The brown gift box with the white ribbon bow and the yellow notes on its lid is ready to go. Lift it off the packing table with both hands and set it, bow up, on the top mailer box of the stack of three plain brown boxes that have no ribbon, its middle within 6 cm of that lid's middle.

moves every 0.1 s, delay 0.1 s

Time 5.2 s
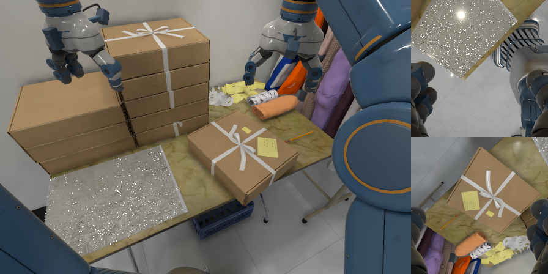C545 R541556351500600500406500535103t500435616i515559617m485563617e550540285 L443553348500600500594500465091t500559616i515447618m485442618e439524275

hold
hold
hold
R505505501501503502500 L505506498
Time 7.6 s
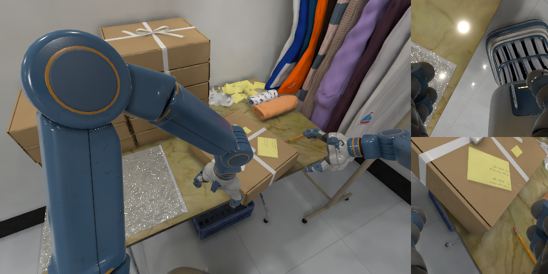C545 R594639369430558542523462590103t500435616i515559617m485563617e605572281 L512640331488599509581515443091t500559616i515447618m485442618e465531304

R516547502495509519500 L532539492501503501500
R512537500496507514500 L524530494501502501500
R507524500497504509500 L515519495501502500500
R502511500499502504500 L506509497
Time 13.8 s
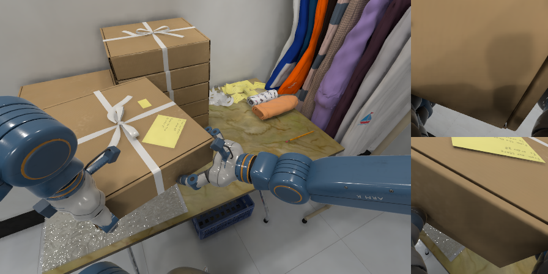C545 R492596329418533546542479589106t500436615i513567614m485563617e588539265 L442590294482597516584524451091t500559616i500447615m481442617e421547213

R439491492504493497500 L463494492498501503500i511511504
R440493499504495497500 L462496502498502504500i511510504
R442495507 L461498512i511510504e492500508
R444496513 L461499521e487496517
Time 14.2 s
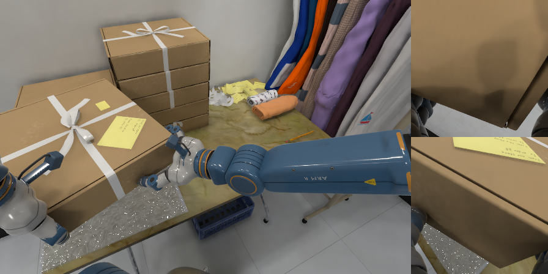C545 R469594330414533539534480592106t500436615i513567614m485563617e572538276 L422587291481597515587524457091t500559616i500447616m481442617e420552209

R447497517504501497500 L463500529499507503500e486491524
R451498520504502497500e439491505 L465500534499508503500e485488529
R454498522504503497500 L467501536499510503500i512511502e485488532
R456497523504504498500 L468501539499510503500i512510501e486489535
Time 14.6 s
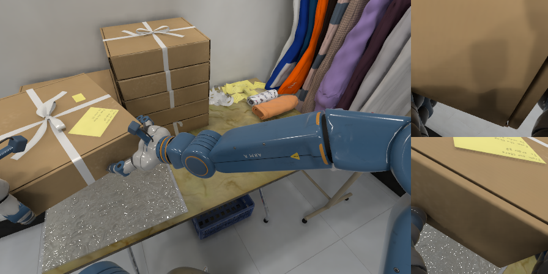C545 R451594340415534541536479591107t500435615i513567614m485563617e554539284 L403588302481597514586523454091t500559616i500447616m481443618e413548220

R458498523504505498500e444500499 L470501541500510503500i512508501e487490537
R459499524504505497500e441500495 L472500542500511503500i512507500e488491538
R460498522504505497500e444503495 L473500541500511503500i512506501e490492539
R462498521504505498500e447506494 L475500541500511503500i511505501e491494539
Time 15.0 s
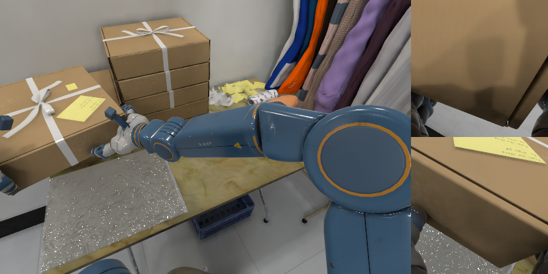C545 R437595353419534547542479588107t500435615i513566614m485563617e536543287 L386588318483597515582523448091t500559616i501448615m482443618e408544236

R465498520504505498500e449508493 L479499540500512503500i511505502e492496538
R467498518504505497500 L482499538500512503500i511504503e493498536
R468498517504505497500 L484499536500511503500i511505504e493501535
R470498516504505498500 L486499536500511503500i511506505e493504534
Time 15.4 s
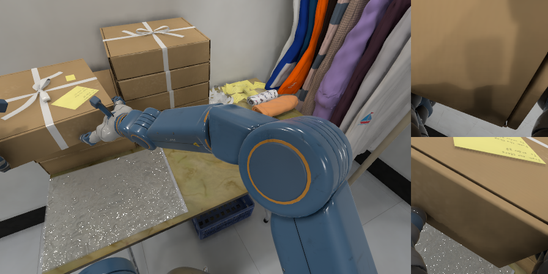C545 R427596364423535554550479584106t500435615i513566614m485563617e522549289 L373589334484597516577523441092t500559616i502446615m483442617e404544253

R472498515503506498500 L488499536501511503500i511508504e493508534
R472497515503506497500 L488498536501512503500i511511504e492512534
R473497516504506497500 L488498537500513503500i512513502e491516537
R474498518503507498500 L488499540500512502500
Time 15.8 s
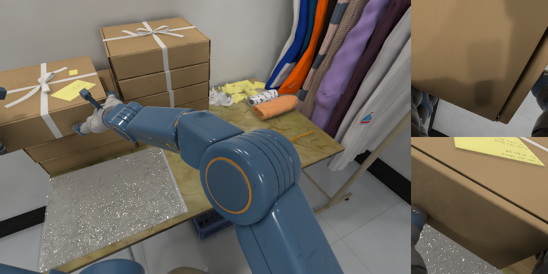C545 R420596372428535560556479580107t500436615i512567614m485563617e514555290 L364589346485597518572523435093t500559616i502444617m483442617e401548265

R477500516502506498500 L491502536500511502500i512511501
R480501511502505498500 L495504530500510502500i512509501
R485503505502503498500e482522500 L501506521499509501500i512507501
R488506499501501498500e489515501 L505508512498507500500i512507501
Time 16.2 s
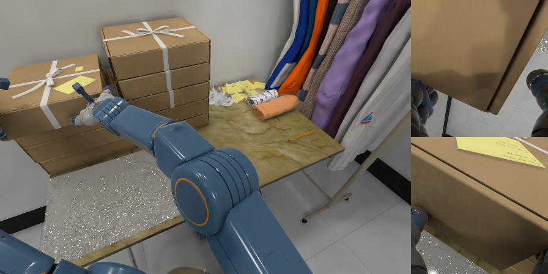C545 R414598381435536567563478574106t500437616i513568614m485563617e503568291 L356591360486597518566523428092t500559616i502445616m483442618e398559284

R490507497500500498500t500497500 L508509507
R491507494500499498500t500494499 L509509505499506500500i511509501
R491505493500499498500t500492498 L509508505498506499500i511512501
R491504494500498497500t500496499 L509506505i511514502
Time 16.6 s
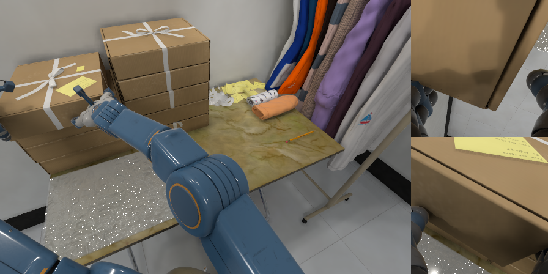C545 R413601382436537567565479573107t500436616i516568614m485563617e502570292 L356595361487598517565521427093t500559616i502444615m483442617e397560285

Rt500501500 Li511516502
Li511515502
Rt500503501
Li511514503
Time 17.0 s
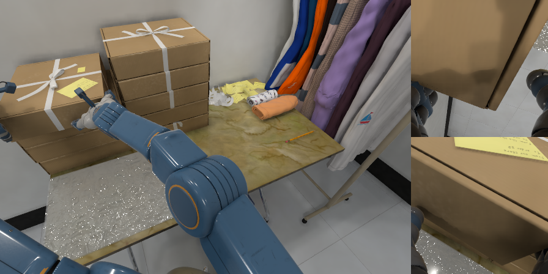C545 R413602383437538567565479573108t500434616i516568614m485563617e502571292 L356595362487598517565521427092t500559616i501445615m483442618e397560286

Rt500501500i501491504m500501500 Li510507503
R494499494t500495500i499500504m500506500 L505505503t500506500i515491503m502495500
R498500495500497497500t500494500i499501504m500507500 L502505500t500511500i517484502m502492500
R505501498499497497500 L496506497497505499500t500512500i518483500m502488500
R513501501499498497500t500497500i501497503 L490506493496504499500i516490499
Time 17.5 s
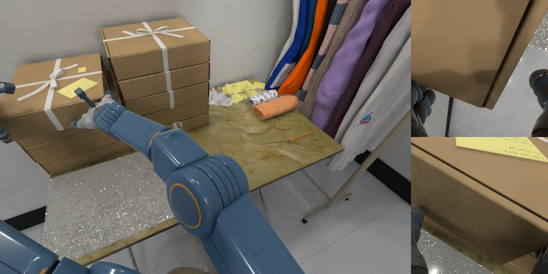C545 R414603382436539566563479574114t500430616i514572616m485569617e504569293 L355596361487598517564521426110t500566616i508430616m484437618e397561286

R518499498499499498500 L491504486497503499500i511497499
R521497490i501499501 L496500478i507501500
R523495481500499499500 L500495471499501500500i499504502
R523495476i500501499 L502494467i495505503
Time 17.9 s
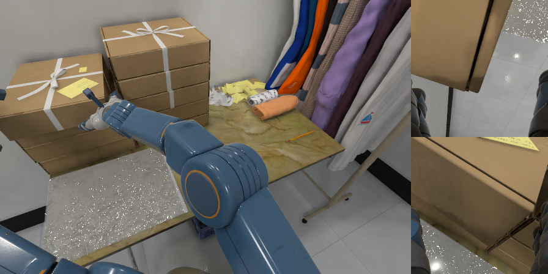C545 R422602379435541564562479576114t500428616i515570618m485570617e510557289 L352596353489598514562518423114t500572616i522425615m484429617e395559278

R523495476 L504495466i494503502
R523495475 L505495466i496501500
R520495478 L504495471
R516496484 L503496478
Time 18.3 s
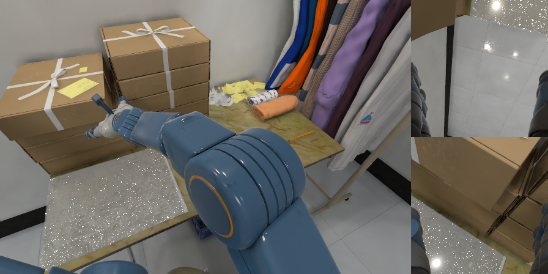C545 R431600369435541564561478576114t500428616i515570618m485570617e512546280 L353594340489598514562518423114t500572616i516430618m484429617e397554266

R509499491 L501499487i499497498
R503500497 L500500495i500498498
Li500497498
R500500500 Li500497498
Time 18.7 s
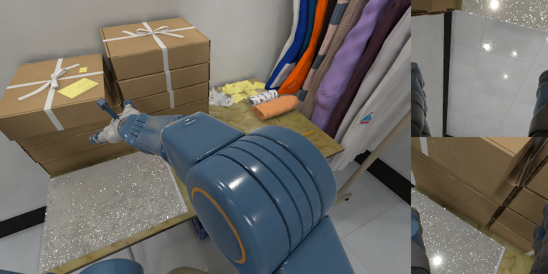C545 R436599365435541564561478576114t500428616i515571617m485570617e513541275 L354594334489598514562518423114t500571616i515432619m484429617e398551260

Li500497498
hold
hold
hold
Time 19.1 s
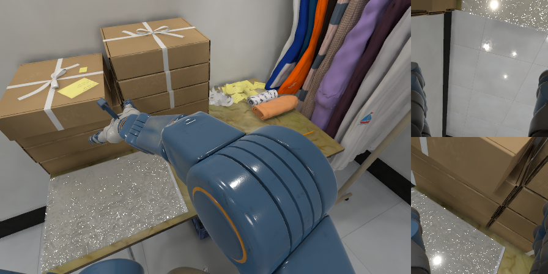C545 R436599365435541564561478576114t500428616i515571617m485570617e513541275 L354594334489598514562517423114t500571616i515433619m484429617e398551260

hold
hold
hold
hold
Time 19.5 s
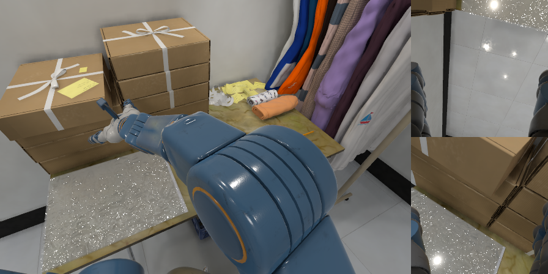C545 R436599365435541564561478576114t500428616i515571617m485570617e513541275 L354594334489598514562517423114t500571616i515433619m484429617e398551260

hold
hold
hold
hold
hold
hold
hold
Li500497498
done
